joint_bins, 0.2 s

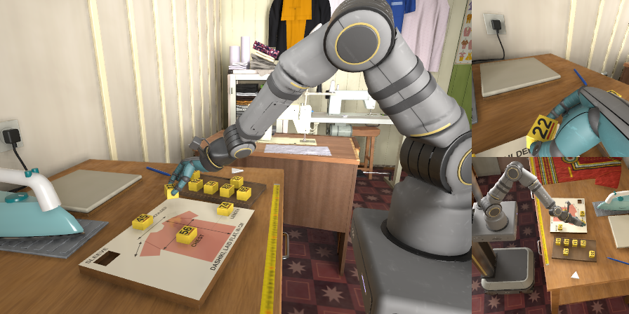R joints -30 37 -43 112 -39 -22 114, 608 -40 69, 51 44 -74, 65 -76 1, 20, tips 12 17 105, 13 61 105, 6 37 56. Torso joints 536. Base. Camera 277 535 347, 26 -92 -29, -96 -27 0

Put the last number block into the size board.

74 151 100 123 182 160 136 15 128 128 128 128 128 128 128 128 128 128 128 128 128
